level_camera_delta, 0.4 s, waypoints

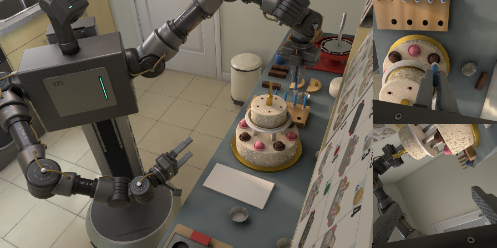R -76 797 773, 74 -18 65, -8 93 35, 110. L 310 652 921, 1 100 0, 78 -1 -62, 8. Base. Camera 1758, -7 66 75, 99 10 0

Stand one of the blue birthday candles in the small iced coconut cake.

R499499500500500500500 L450468413500495500492 B500500499
